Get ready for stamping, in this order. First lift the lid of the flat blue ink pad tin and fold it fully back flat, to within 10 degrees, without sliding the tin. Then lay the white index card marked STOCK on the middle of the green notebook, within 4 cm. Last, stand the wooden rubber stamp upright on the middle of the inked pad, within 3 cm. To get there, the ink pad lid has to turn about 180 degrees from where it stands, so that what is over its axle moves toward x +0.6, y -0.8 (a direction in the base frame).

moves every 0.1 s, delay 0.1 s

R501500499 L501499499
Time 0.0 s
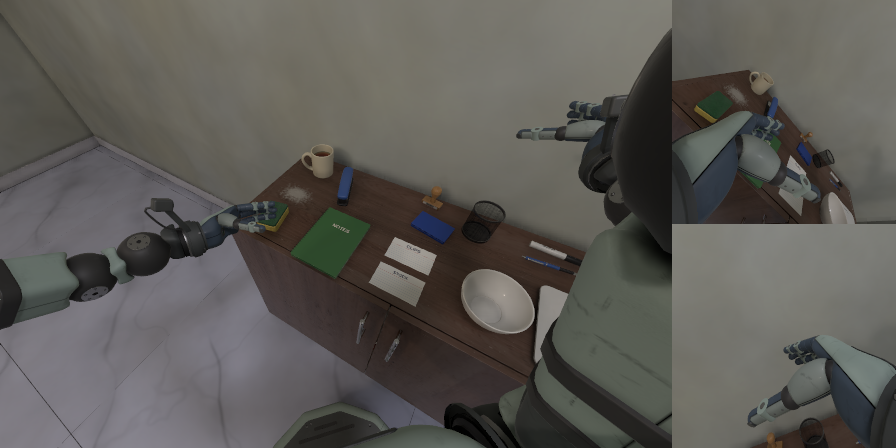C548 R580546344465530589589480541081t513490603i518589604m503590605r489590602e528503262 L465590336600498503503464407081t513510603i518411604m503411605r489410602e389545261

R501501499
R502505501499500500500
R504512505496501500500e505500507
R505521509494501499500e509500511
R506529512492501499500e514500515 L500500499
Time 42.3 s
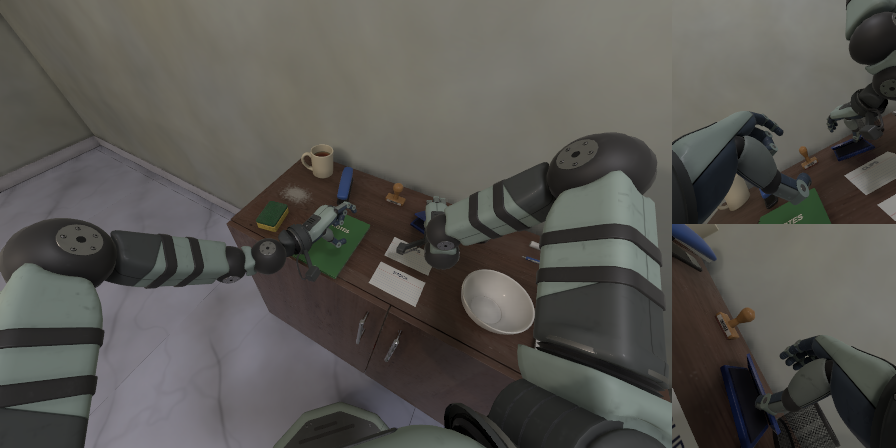C548 R564634373527578557506440580060t513504605i518576605m503576605r489577602e576547312 L507614351572562532468570436042t513498599i513423600m505464562r492466556e422561291

R505518504506496494500t500499500
R511514511
R514504515
R513492513501500500500
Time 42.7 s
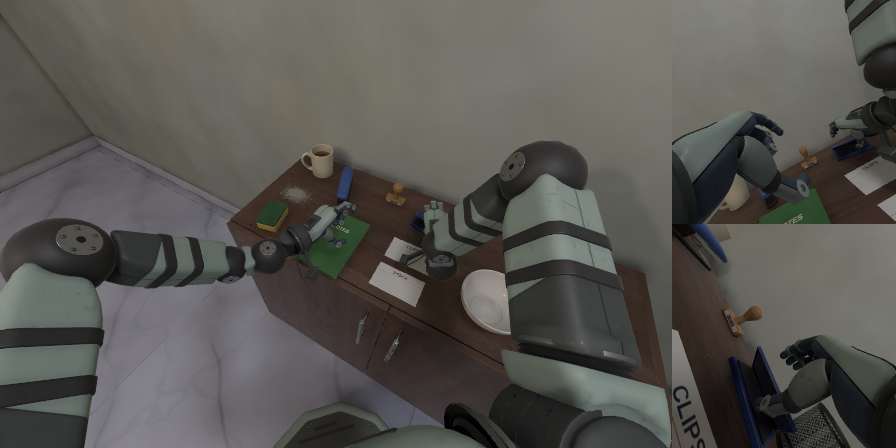C548 R567639377529571564496434575062t513502605i518576605m503577605r489577602e566553317 L507614351572562532468570436042t513498599i513423600m505464562r492466556e422561291

R510485509
R508482507
R507482506
R508483507
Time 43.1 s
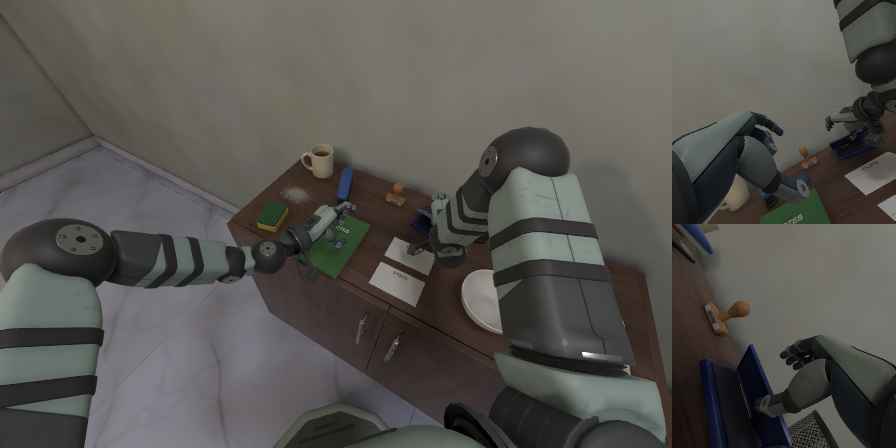C548 R571633381529570565496433574062t513502605i518576605m503577605r489577602e557548317 L507614351572562532468570436042t513498599i513423600m505464562r492466556e422561291

R510486509
R513489512
R515493514
R517499517
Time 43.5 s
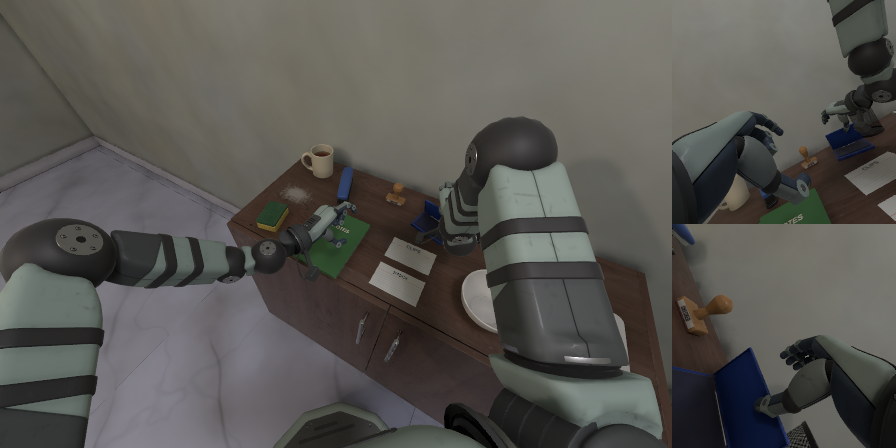C548 R577628386529570565496433574062t513502605i518576605m503577605r489577602e551544316 L507614351572562532468570436042t513498599i513423600m505464562r492466556e422561291

R519506519
R518515517
R515521513
R510522508
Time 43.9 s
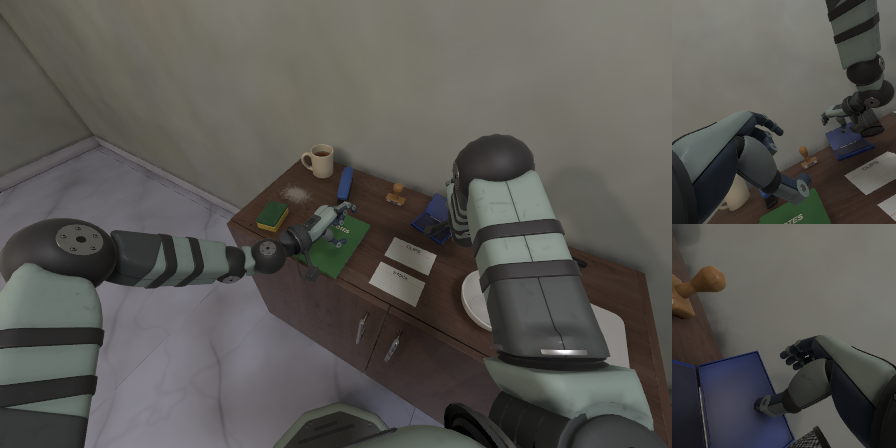C548 R584633394529571565496433575062t513502605i518576605m503577605r489577602e550551319 L507614351572562532468570436042t513498599i513423600m505464562r492466556e422561291

R505520504
R502515500
R500510498
R499505498
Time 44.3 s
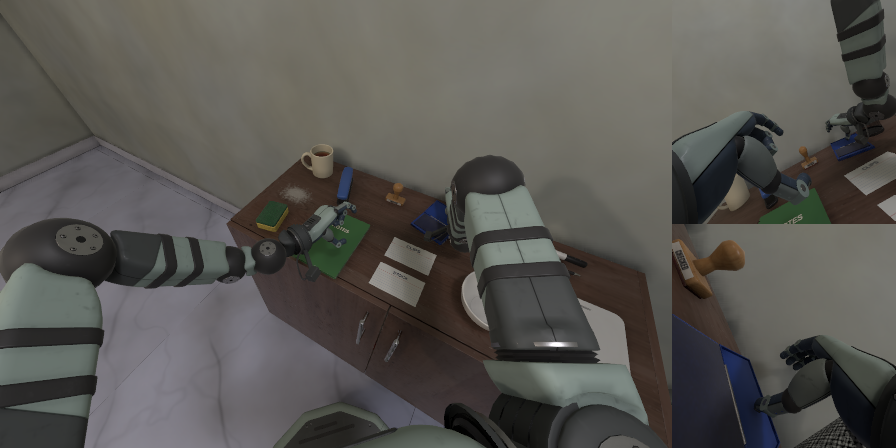C548 R586641396529571565496433575062t513502605i518576605m503577605r489577602e553560321 L507614350572562532468570436042t513498599i513423600m505464562r492466556e422561291

hold
R499499499
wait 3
Rt501499500
R498499499
hold
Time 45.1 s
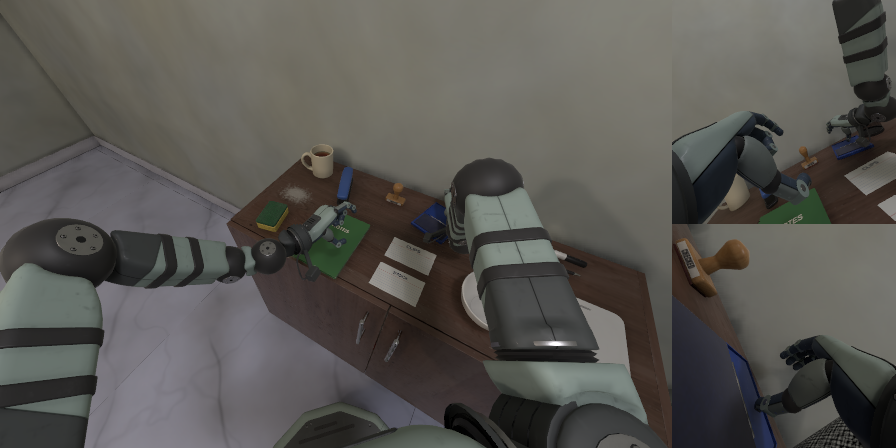C548 R586642396529571565496433575061t512503605i518576605m503577605r489577602e553562321 L507614351572562532468570436042t513498599i513423600m505464562r492466556e422561291

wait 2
Rt501498500 Lt504498501i500498500m500500501
Rt501498499 Lt526484502i501488499m500501512r500501505
Lt544464494i504473494m498476538r498493528
Lt545445479i506466488m498432538r495458545
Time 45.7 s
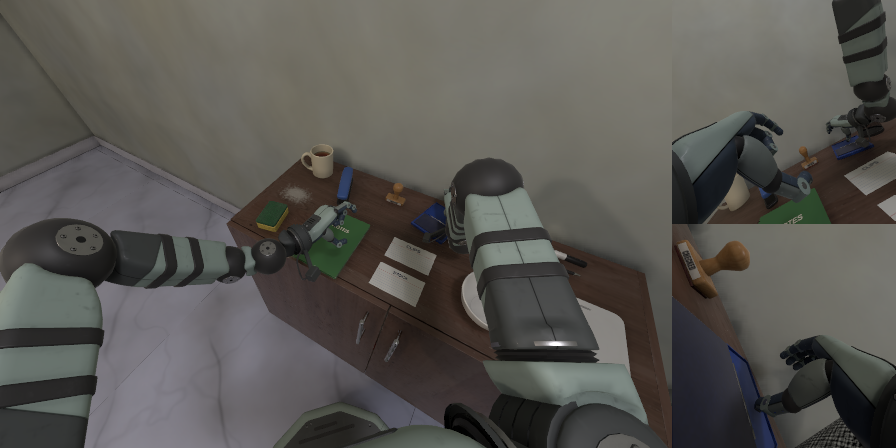C548 R586642396529571565496433575062t512503605i518576605m503577605r489577602e553562321 L507614351572562532468570436041t519496600i513420600m505464565r492467557e422561291

Lt523436466i507469484m499413515r492421528
Lt494443466i506484490m500430491r492418500
Lt484463477i504491492m501467484r499446481
Rt501498501 Lt485483490i502496496m500490492
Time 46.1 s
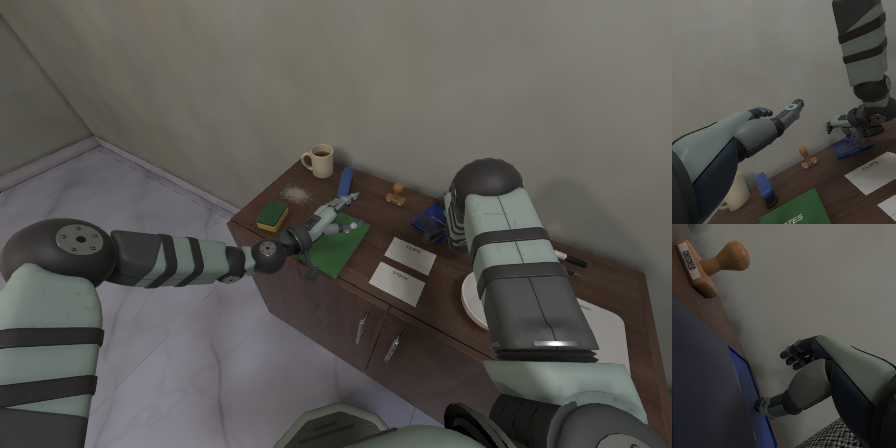C548 R586642396529571565496433575062t513502604i518576605m503577605r489577602e553562321 L507614351572562532468570436033t564430571i520384585m503385598r484400598e422561291

Lt491495499m500494493r502494494
R498492497 L503503494500503504500
R496480494 L509510485500508511500t497499501
R493467490500501502500t499500500 L514515476500512518500
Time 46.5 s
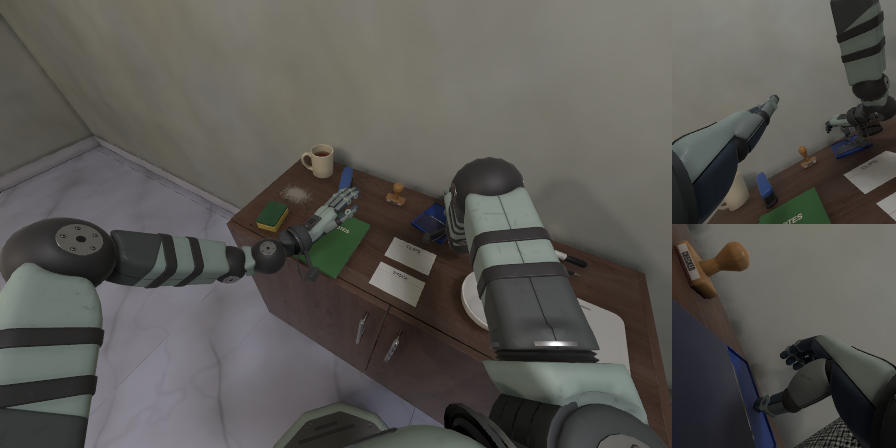C548 R586641395529571564496434575063t513501605i518576605m503577605r489577602e553561321 L507615350571563531466569437024t548413562i522380581m503373587r485379582e422560291

R490458487501501504500t499501500 L517518471501514522500
R486459486502502509500t499500500i500502500m500502500r500502500 L519520470501515523500
R483467488502504517500 L519521471500516523500t501500500
R482477491503506523500i500502500 L519524472500515523500
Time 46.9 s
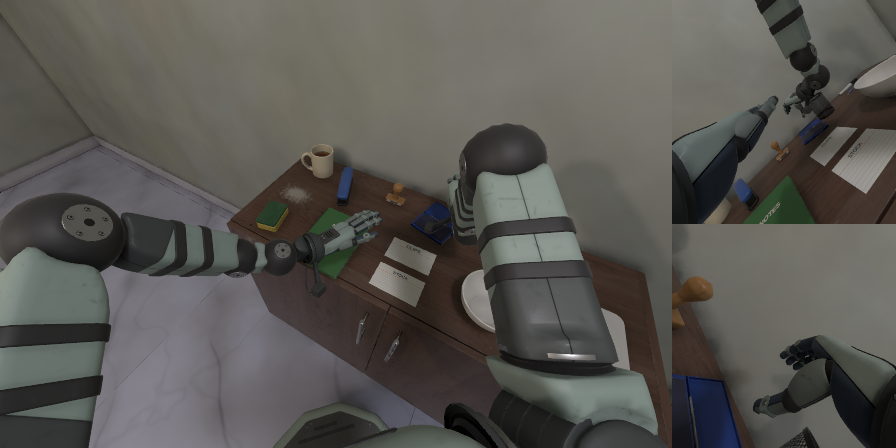C548 R582626391525572565502432574064t513501605i518577605m503577605r489578602e550545317 L514624339554582519435555447024t547413562i522380581m503372585r485379582e432550291

R482484493504507525500e521480488 L518529475500514521500
R482487494504507526500 L516537480500512517500t498499500
R481488494503506526500 L511544489500508512500t497499500e517526509
R481489494503506526500 L506544495500504506500e502539512
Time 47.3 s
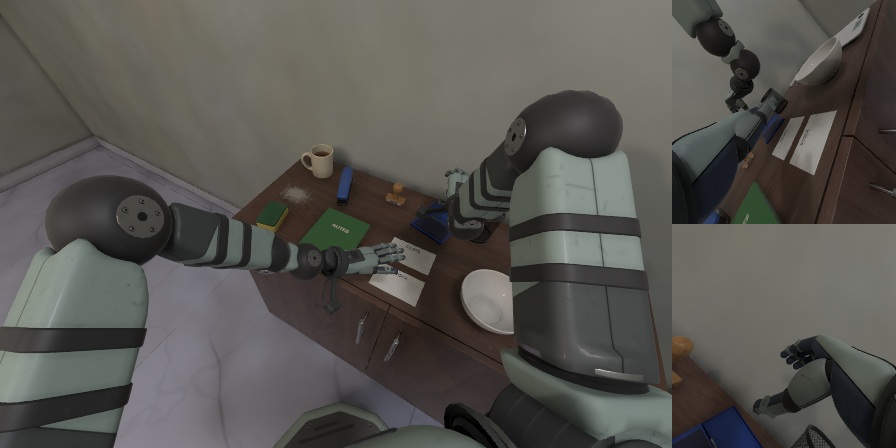C548 R573618388505574567534436569066t513500605i518578605m503578605r489579602e558534311 L521637328529595511412531463025t548413562i522380581m503372585r485379582e447546292

R480489493504507526500 L503538500t499500500e495540510
R481489493504507526500 L501526501t501501500e498529506
R482489493504507525500 L501511500e499513502
R484490493503506524500 Le500505501
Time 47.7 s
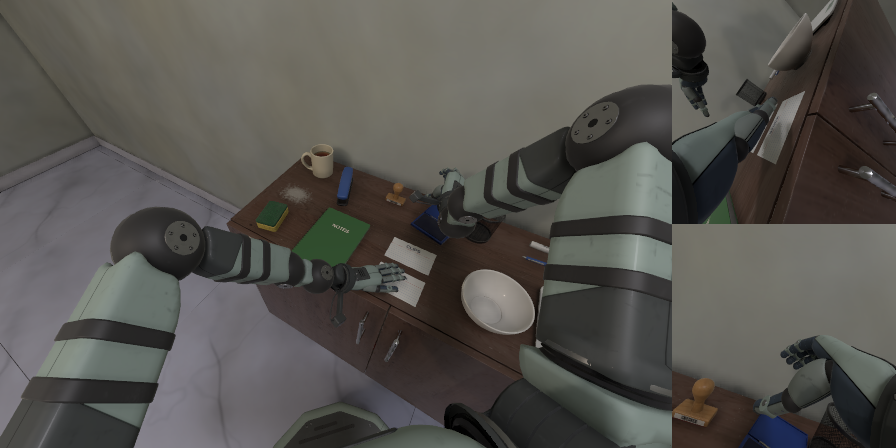C548 R565614386484568571562451561066t513500605i518578605m503578605r489579602e571532306 L523653328525596509410526466024t545412562i522380581m503372585r485379582e448561295

R485491493503505522500 Lt501500500
R488493495503504515500
R494496497501502507500
hold
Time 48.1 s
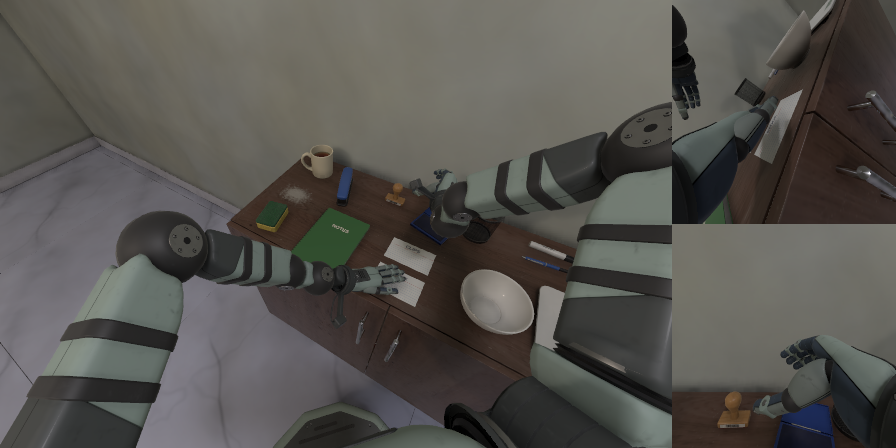C548 R558610384470558576579471554066t513500605i518578605m503579605r489579602e579535304 L523654328525596510410527466025t547413562i522380581m503372585r485379582e447562296

R499499499 L499499499
hold
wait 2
L499498498
hold
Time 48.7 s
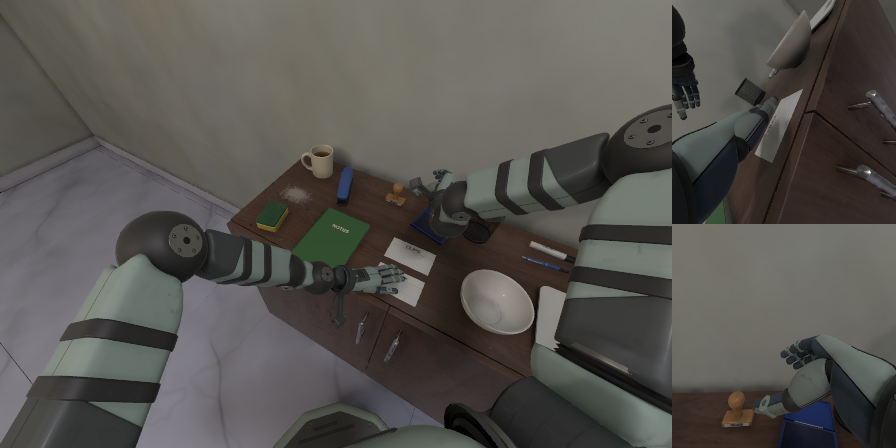C548 R558610384469557576580472553066t513500605i518578605m503579605r489579602e579535304 L523654328525596510410527466025t547413562i522380581m503372585r485379582e447562296

hold
hold
L499504498
L500509497
L500511496
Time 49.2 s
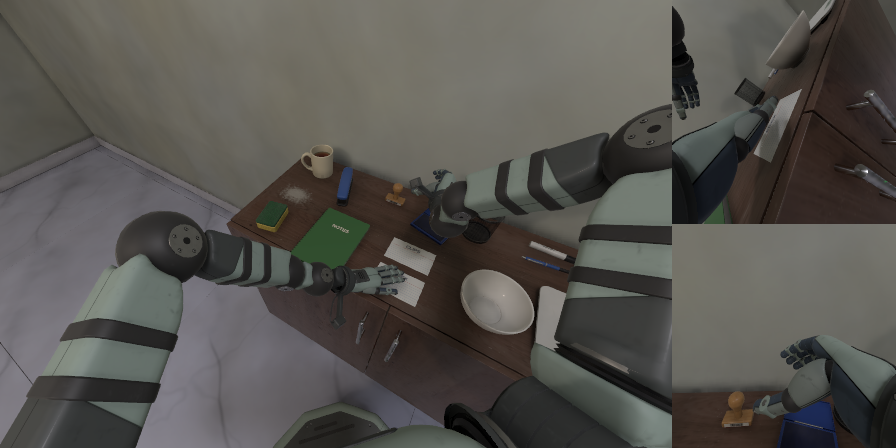C548 R558610384469557576580472553066t513500605i518578605m503578605r489579602e579535304 L523655327525596510410526466025t547413562i522380581m503372585r485379582e447562296

L500511496
L500511497
L500510497
L499506497m500501501
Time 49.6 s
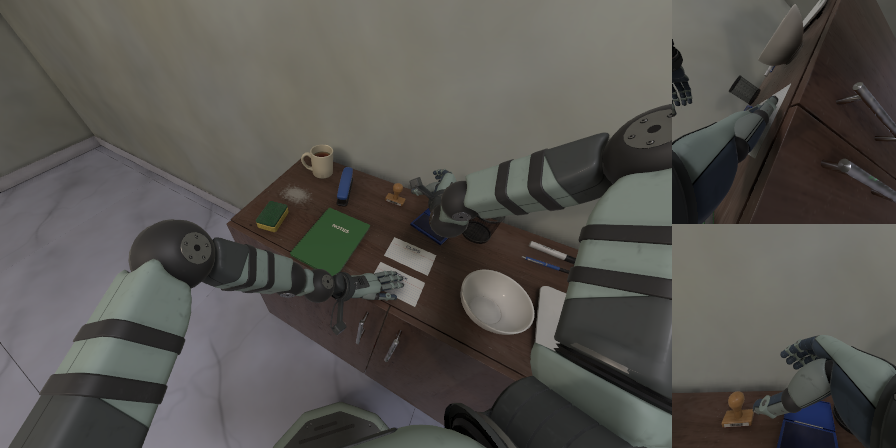C548 R558610384469558576580472553066t513500605i518578605m503579605r489579602e579535304 L523660327525596510410527466025t547413562i522379581m503371585r485379582e448567296

L498503495m501501501
L494502490
L490501484i501501501m501501502r500501502
L488501481
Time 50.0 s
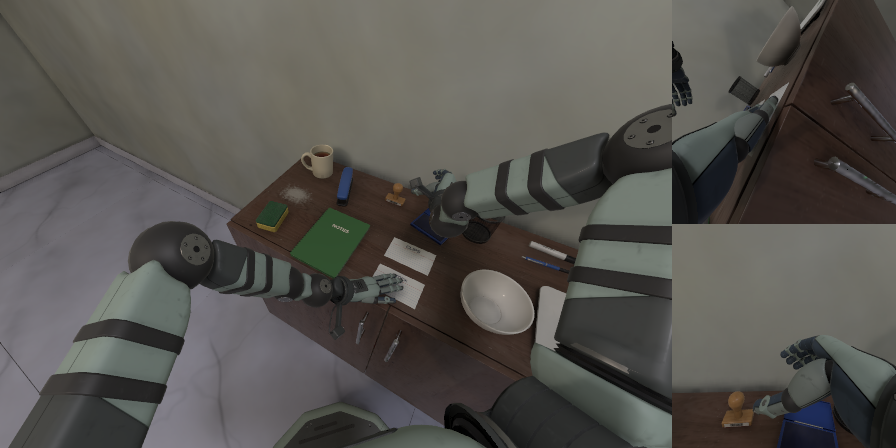C548 R558610384469557576580472553066t513500605i518578605m503579605r489579602e579535304 L522661324526596510410528466026t547413562i522378580m503369583r485377581e447568296

L488501481i501502502
L487501481m501503504
L487501480m501504505r500502503
L488501481
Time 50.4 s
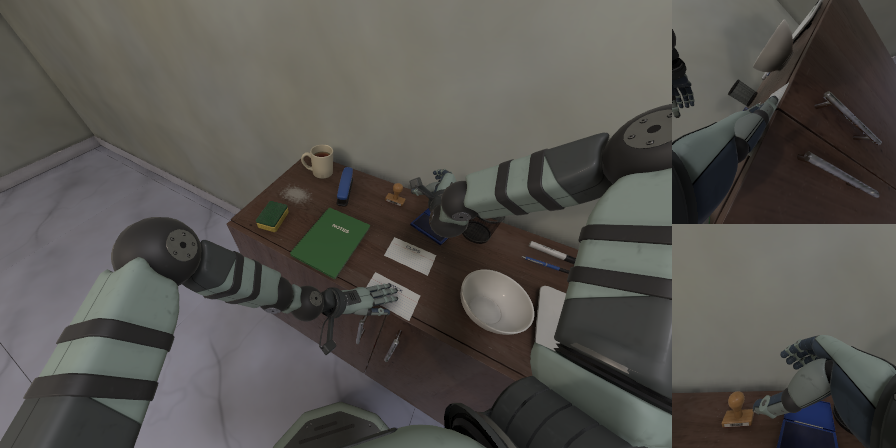C548 R558610384469557576580472553066t513500605i518578605m503579605r489579602e579535304 L517661317526596510410528466026t547413562i522379580m503369583r485377581e444565296

L489501482i500502502r500503503
L492499488m501504505r500502501
L495496494i500502502r501505504
L498487498i500501501r500500499
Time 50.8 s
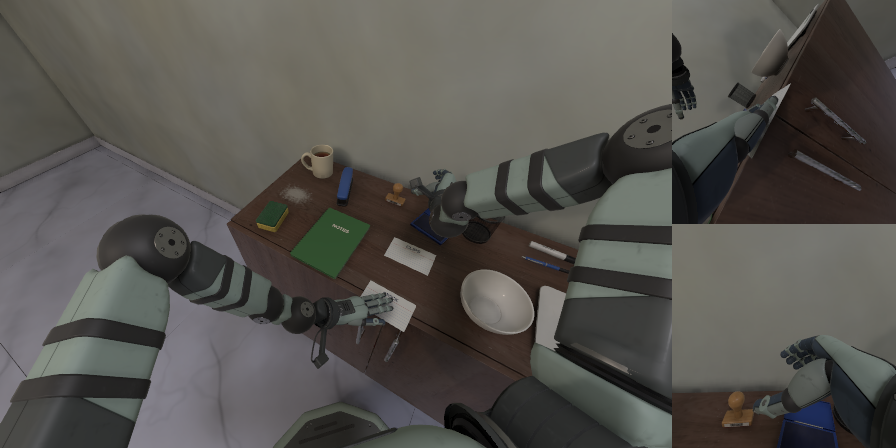C548 R558610384469557576580472553066t513500605i518578605m503579605r489579602e579535304 L514660312526596510410528466024t547413562i522380582m503371586r485380584e441564296

L499477499i500499499m501504504r500499498
L499471499m500499499r500496495e496474494
L499471498m500498497e495475493
L499481499e497484495
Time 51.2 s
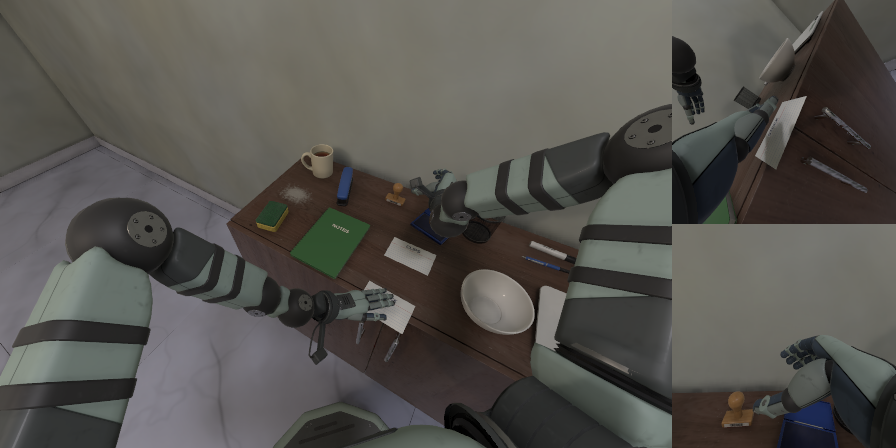C548 R558610384469557576580472553066t513500605i518578605m503579605r489579602e579534304 L514651311525596510410527466023t547413562i523380582m504373589r486381586e440555294

Lm499498497e499496499
Lm499498497
L500500499
hold
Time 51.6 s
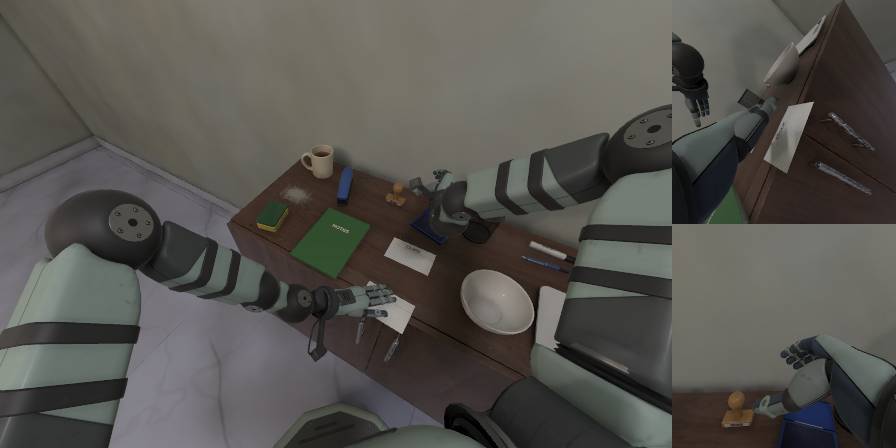C548 R558610384469558576580472553066t513500605i518578605m503579605r489579602e579535304 L514648311525596510410527466023t547413562i523380581m503373589r486381585e439551293

hold
L500499498
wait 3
Lt502502501i500501502
Lt516516510i498508509m500502502r500498498
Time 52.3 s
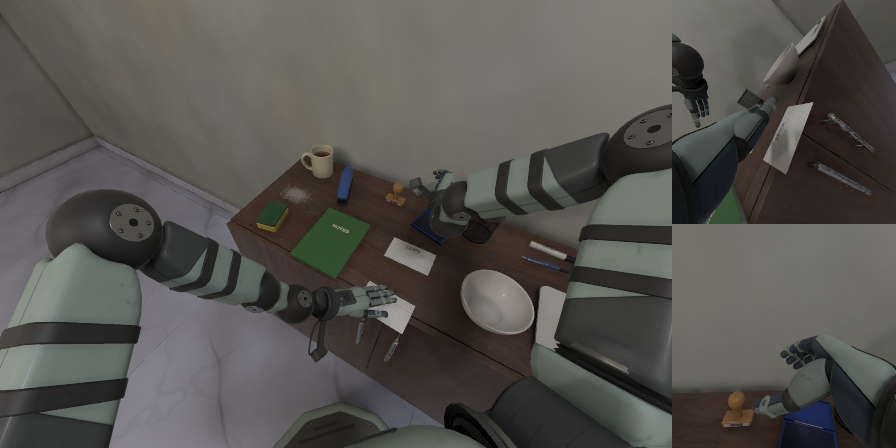C548 R558610384469557576580472553066t513500605i518578605m503579605r489579602e579535304 L514648311525596510410527466023t547413562i523380581m503373589r486381585e440551293

Lt518540525i497515514m500513510r501504503
Lt501565538i496527520m500525515r502517512
Lt465578535i497521514m500532512r503524515
Lt451564520i498517509r503517511
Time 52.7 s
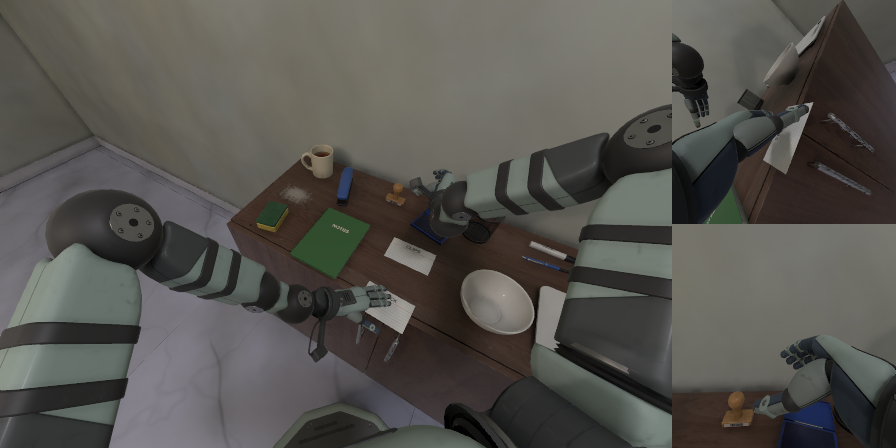C548 R558610384469557576580472553066t513500605i518578605m503579605r489579602e579535304 L514648311525596510410527466049t562457591i519398598m503391603r487390593e440551293

Lt462539506r502515507
Lt482520498
Lt492508498m500501500
Lt494504499
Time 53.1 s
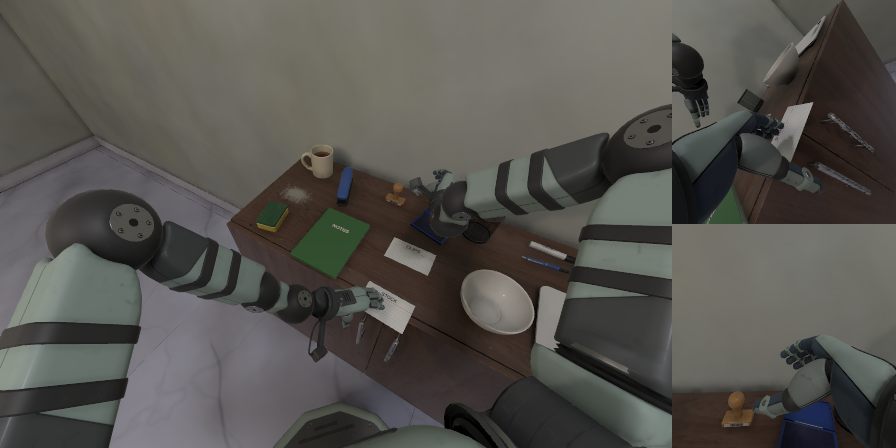C548 R558610384469557576580472553066t513500605i518578605m503579605r489579602e579535304 L514648311525596510410527466081t518508604i518411604m503410605r489408602e440551293

L497499499502501495500t495496501i500508502m500504500r500504500
L491497500504503487500t497492501i500512502m500507500r500508500
L485496501506504479500t499489501i500514501m500510500r500510500
L483495503507504475500t500489500i500512500m500511500r500511500
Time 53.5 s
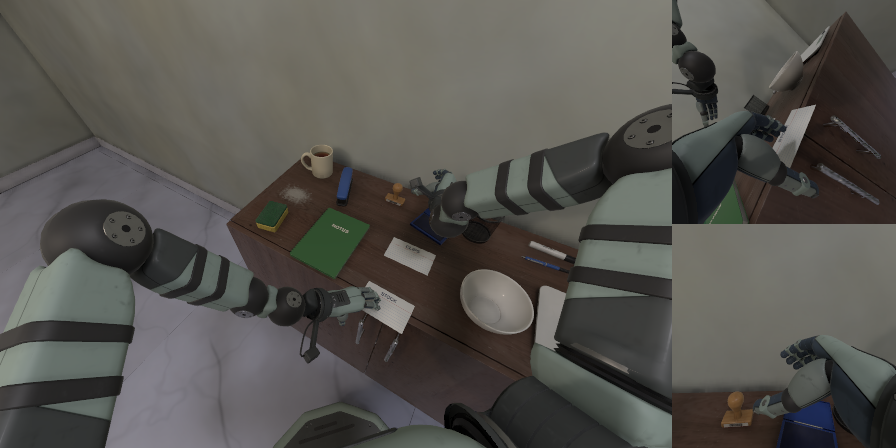C548 R558610384469557576580472553066t513500605i518578605m503579605r489579602e579535304 L512647312537592512413539470075t513505605i518419606m503415605r490415602e434556294

L483496503508504474500t500490500i500510500m500511500r500511500
L484496503508505474500t500490500i500510500m500512500r500511500
L486500503508505474500t500489500i500511500m500512500r500511500
L490506504507504476500t500489500i500507500m500512500r500511500
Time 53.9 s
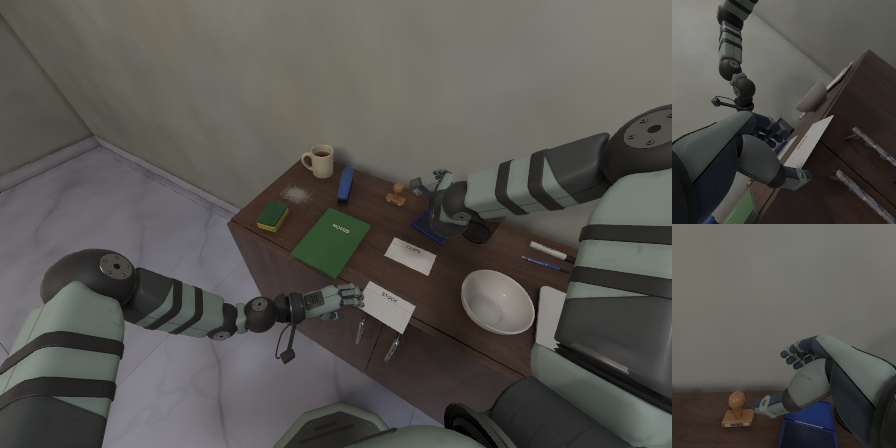C548 R558610384469557576580472553066t513500605i518578605m503579605r489579602e579535304 L506644314569570518433572482049t513492605i518433606m504428605r490428602e419576292

L498513504505503483500t500490500i500505500m500507500r500510500
L509520503503501492500t500497500i500503500m500505500r500505500
L518518503501500497500t500497500m500504500r500504500
L520510504t500498499i500503499m500502499
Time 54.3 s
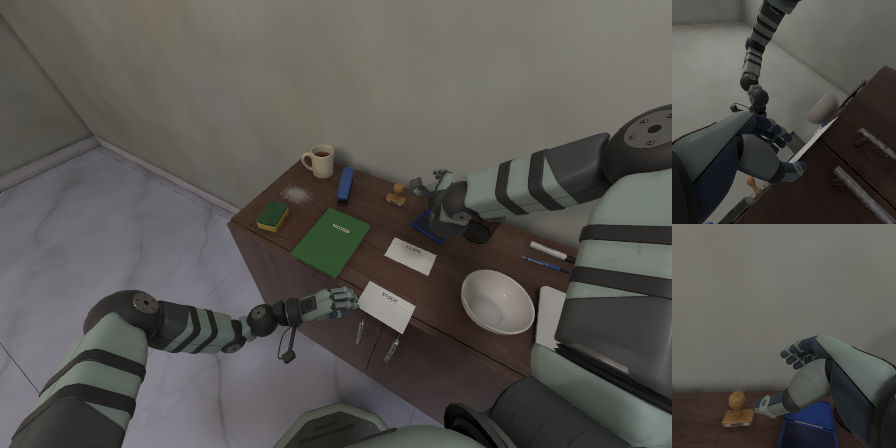C548 R558610384469558576580472553066t513500605i518578605m503579605r489579602e580535304 L508651315583553519448585489032t513483605i518439606m504438605r490438602e419597287

L519503504t500493498i500505499m500503499
L519500503t500499500i500501500m500501500
L514499502t500496499i500502500m500501500r500505500
L506499501t500502501i500499501m500500501r500502500
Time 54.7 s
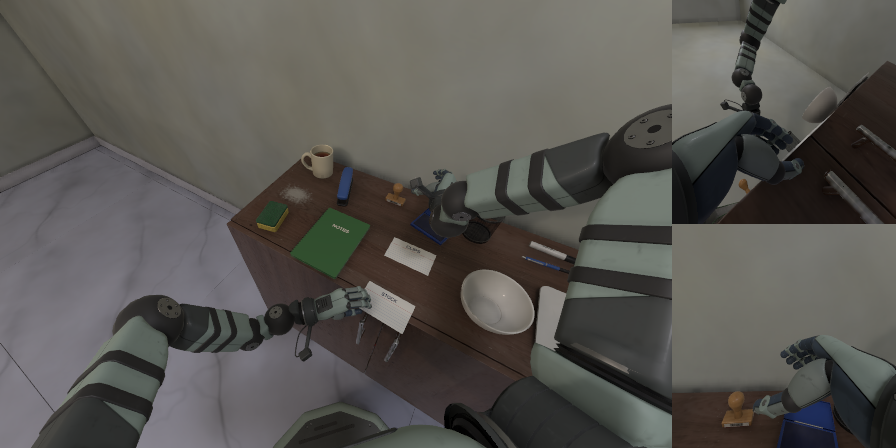C548 R558610384469557576580472553066t513500605i518578605m503579605r489579602e579535304 L516652317583552519449585489025t513479604i518443605m504441605r490440602e426602288

Lt500498500i500503500m500503500r500505500
Lt500497500i500504500m500504500r500506500
Lt500496500i500506500m500505500
Lt500496500i500505500m500505500r500506500
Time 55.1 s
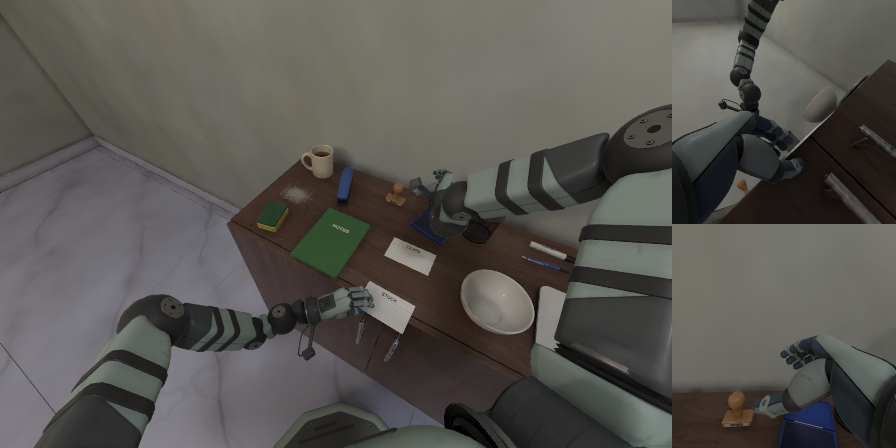C548 R558610384469557576580472553066t513500605i518578605m503579605r489579602e579535304 L517652318583552519449585489020t513477604i518445605m504444605r490446603e427602288

Li500505500m500505500r500506500
Lt500497500i500505500m500505500r500506500
Lt500497500i500505500m500505500r500506500
Lt500496500i500505500m500505500r500506499
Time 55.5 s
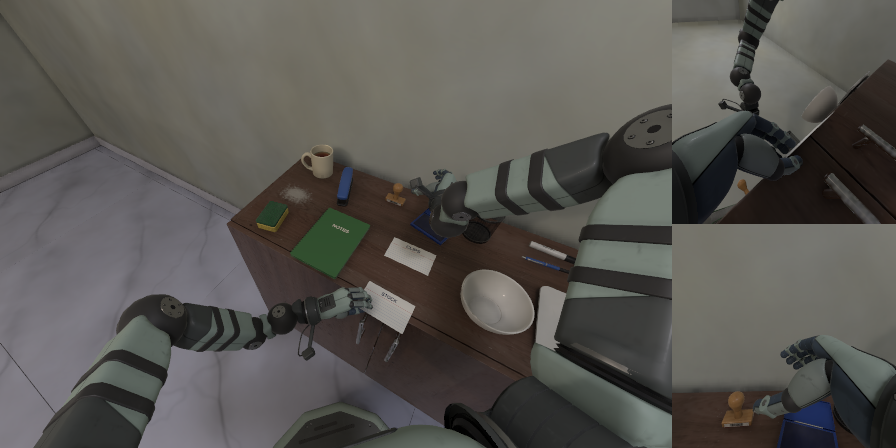C548 R558610384469558576580472553066t513500605i518578605m503579605r489579602e579535304 L517652318583553519449585489011t513474604i518451606m504449605r490453603e427602288

Lt500496500i500506500m500505500r500501499
Lt500496500i500505500m500505500
Lt500501500m500505500
Lt500497499i499503498m500502499r500501500
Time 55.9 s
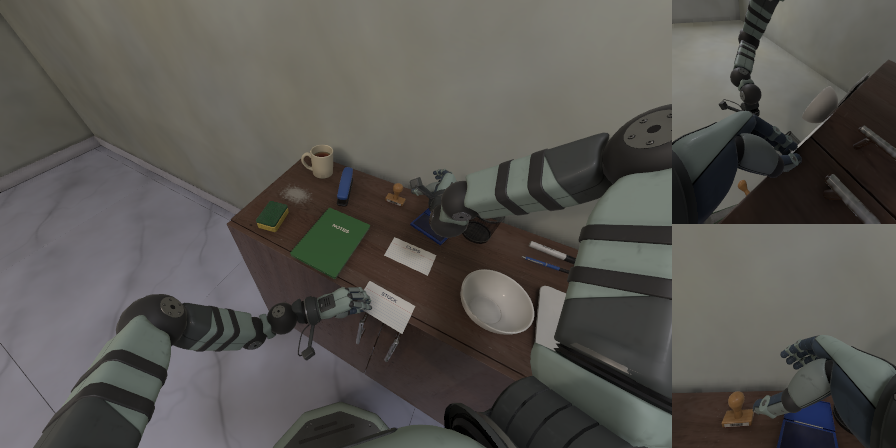C548 R558610384469557576580472553066t513500605i518578605m503579605r489579602e579535304 L517652318583552519449585489004t513471605i518455606m504453606r489454602e427602288

Lt501492498i499505498m500502498r500501500
Lt500492498
Li500505498m500503498
Lt500493497i500507497m500504498r500502499
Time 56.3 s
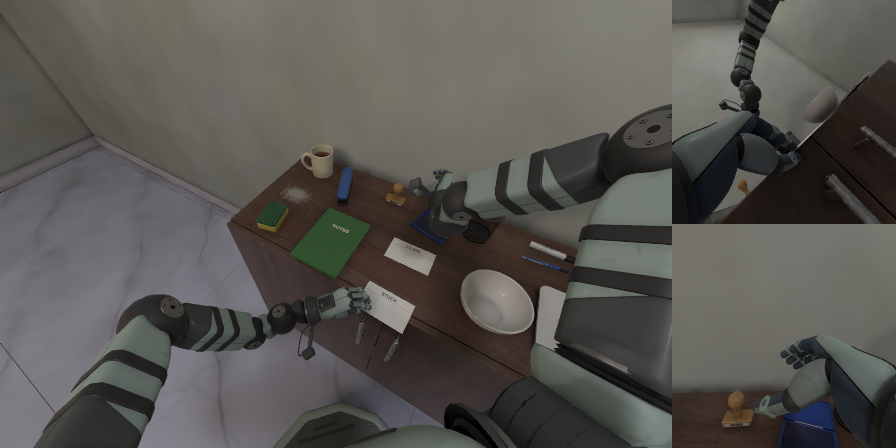C548 R558610384469557576580472553066t513500605i518578605m503579605r489579602e579535304 L517652318583552519449585489003t513470604i517456606m503453605r489455602e427602288

Lt501492497
Lt501491497i499507497
hold
L498495498
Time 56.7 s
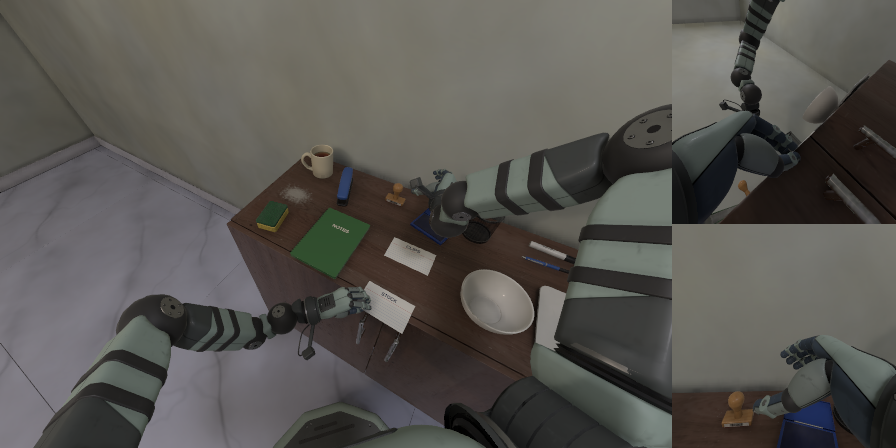C548 R558610384469557576580472553066t513500605i518578605m503579605r489579602e579535304 L517652318583552519449585489001t513469603i518457605m503454605r489455602e427602288

L496486498
L495473498
L497462498501500499500t500494498i499509497m500501500
L498455498501500497500e488468505
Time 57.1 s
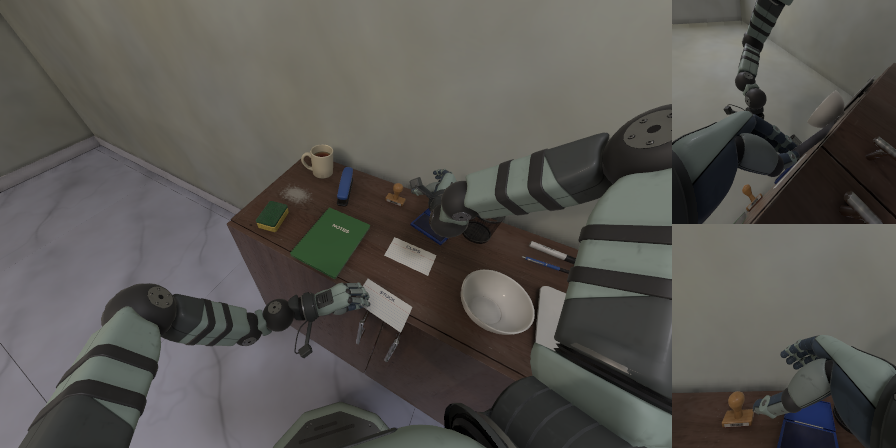C548 R558610384469558576580472553066t513500605i518578605m503578605r489579602e579535304 L516644317583552519449585489000t513467603i517457605m503456604r489457601e424596289

L499451498501501497500t500494498e487467503
L497451503501500497500t500493498i500507497m500501499
L495453510501498497500
L490464522500497498500
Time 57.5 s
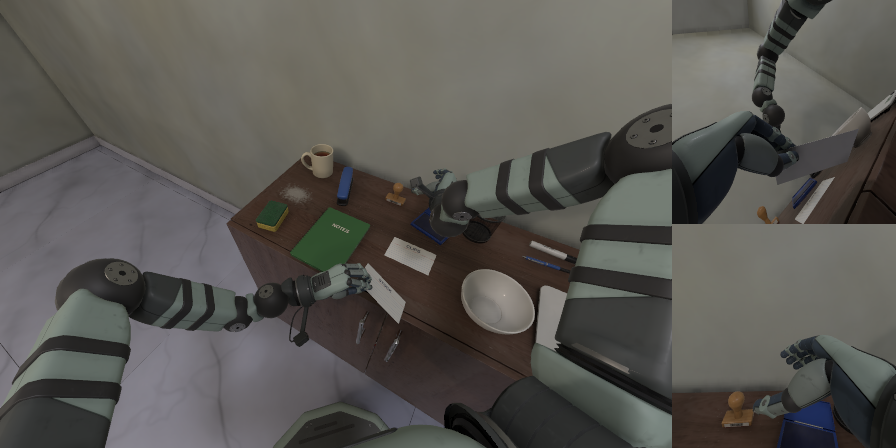C548 R558609384469557576580472553066t513500605i518578605m503578605r489579602e579534304 L515623318585549520453587490000t512467603i517459605m503457604r489456601e419581291

L485481534500495499500m500501500
L482494542500493500500
L481498545500493500500
L481499545500493500500
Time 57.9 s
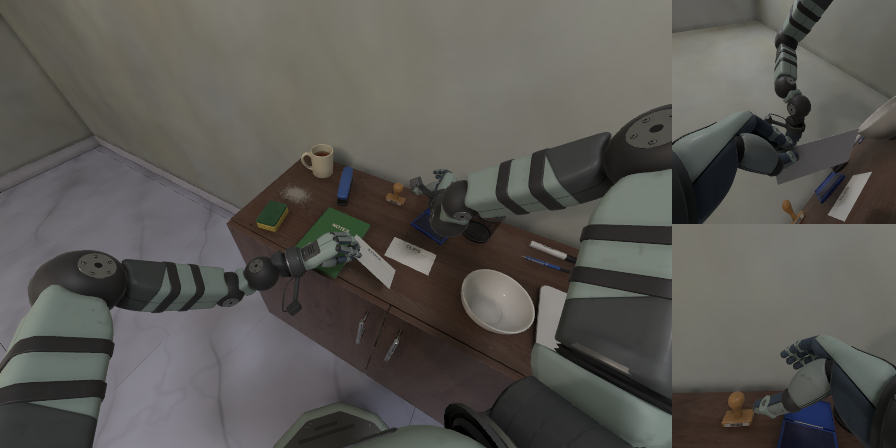C548 R558610384469558576580472553066t513500605i518578605m503579605r489579602e579534304 L509616334584548527454588486000t512467603i517459605m503457604r489456602e417575291

L481500544500493501500
L481499545500492501500
L481499545499492501500
L483499541499493500500
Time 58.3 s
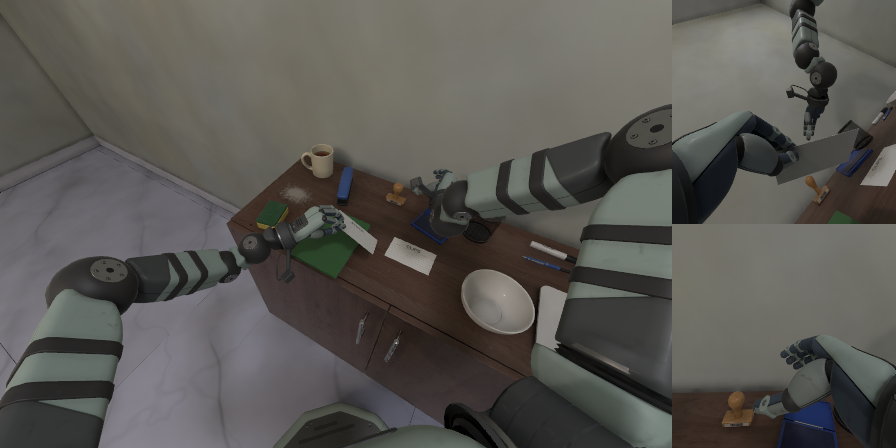C548 R558609384469557576580472553066t513500605i518578605m503579605r489579602e580534304 L501616354580549535455587481000t512467603i517459605m503457604r489456602e418579291

L486500533500495500500m500502499r501502499
L490499522500496500500
L495499509
hold
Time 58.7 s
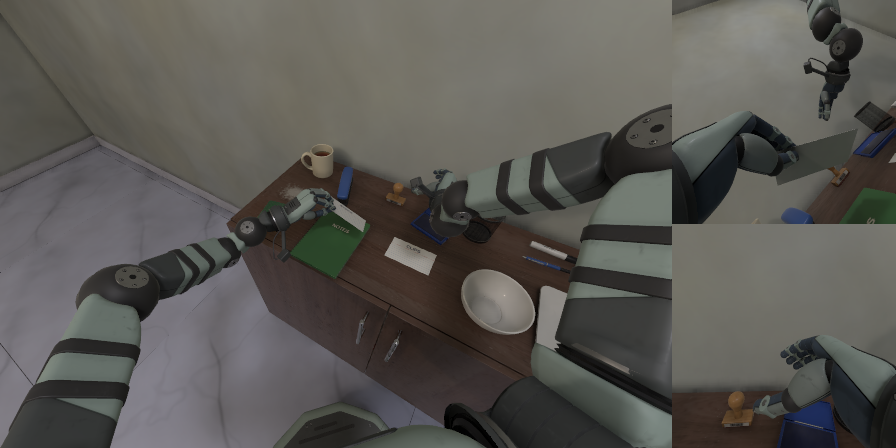C548 R558610384469558576580472553066t513500605i518578605m503579605r489579602e580534303 L496616367577549540456587477000t512467603i517459605m503457604r490457601e422585291

hold
hold
L499509499500500502500
L499520498499500503500
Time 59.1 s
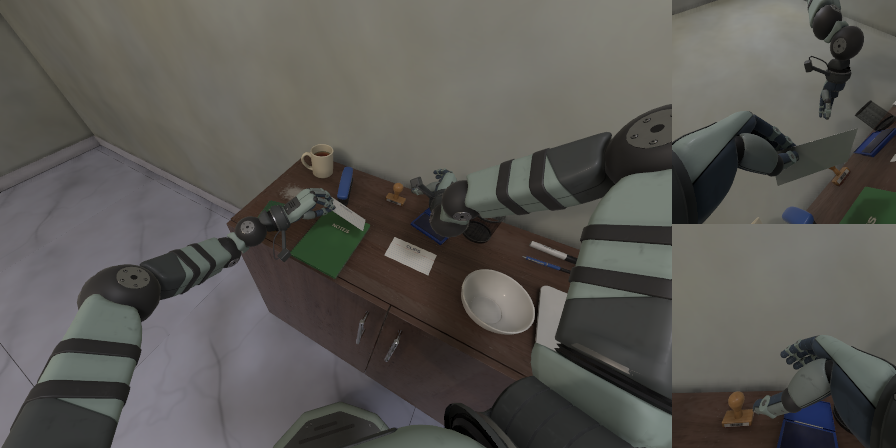C548 R558609384469557576580472553066t513500605i518578605m503579605r489579602e580534303 L496616368577549540456587477000t512467603i517459605m503457604r490457601e422586292

L496523496498500504500
L491520494498500504500
L488518493499500503500
L488517492499500503500
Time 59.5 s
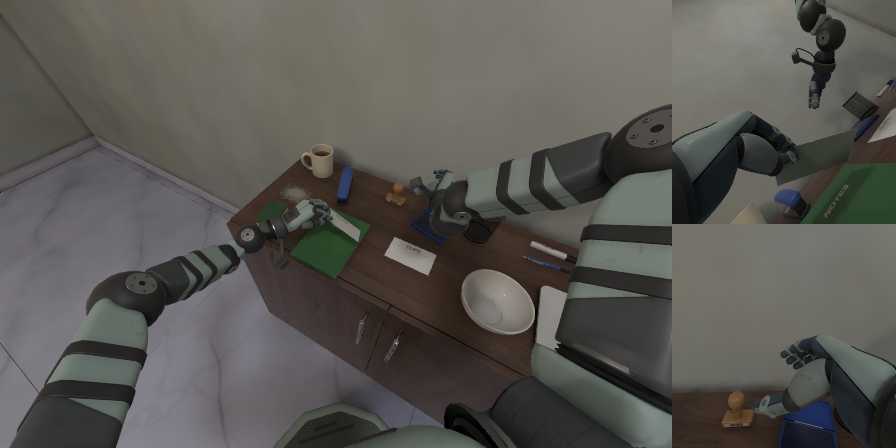C548 R558610384469558576580472553066t513500605i518578605m503579605r489579602e579534303 L493626366574555539451584475000t512467603i517459605m503457604r490457601e423589291

L489517493499500503500
L492516494499500502500
L493516495499500502500
L494516495499500502500
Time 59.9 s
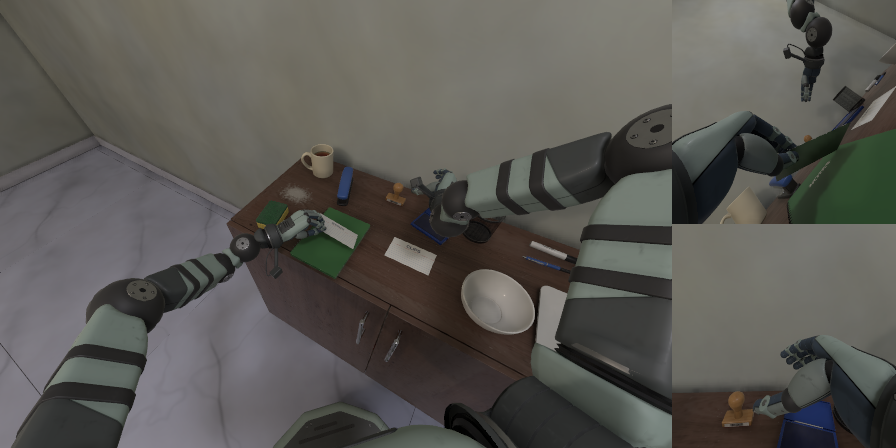C548 R558609384469558576580472553066t513500605i518578605m503579605r489579602e580534304 L489634364572558538448581473000t512467603i517459605m503457604r490457601e422592290

L494516495499500502500
L495516495498500502500t501495498i500504498r499500500
L497509497t500498500i500502500m500501500r500499500
L499503498t500499500i499500500m500499500
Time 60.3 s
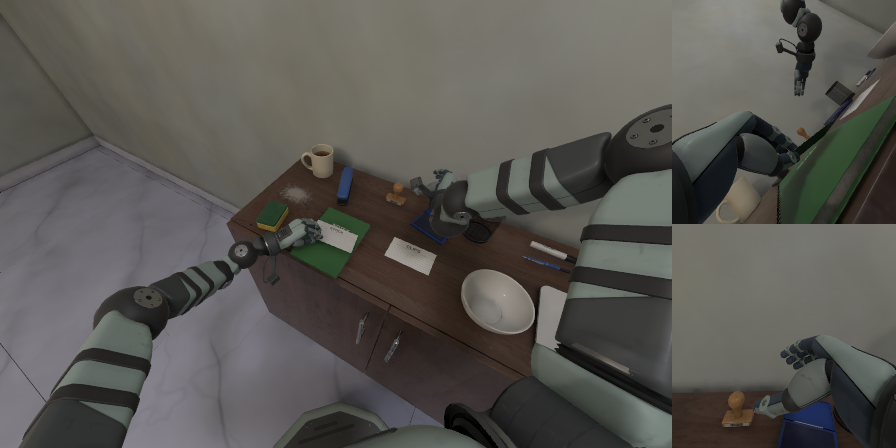C548 R558609384469557576580472553066t513500605i518578605m503579605r489579602e580534304 L487641363570561537446579472000t513469604i517458605m503457604r490457601e422597288

Lt500500499i499500500
Lt500500499i500499499m500498500r500499500
Lm500498500r500498500
Lt500502500i501497500m500496500r500496500
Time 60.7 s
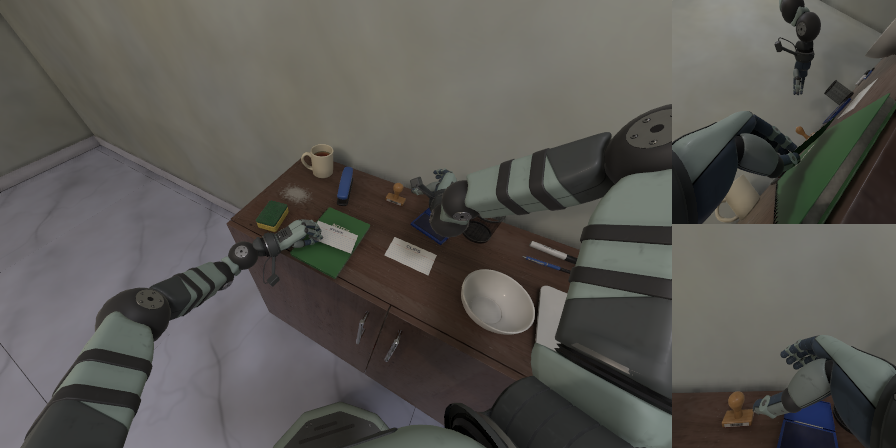C548 R558610384469557576580472553066t513500605i518578605m503579605r489579602e580534304 L487641363570561537446579472001t512470604i517457605m503456604r490456601e422597288

Lt500506500i500490500m500492500r500492501
Lt500507501i500489500m500492501r500492501
Lt500505501i500492500
Lt500501501
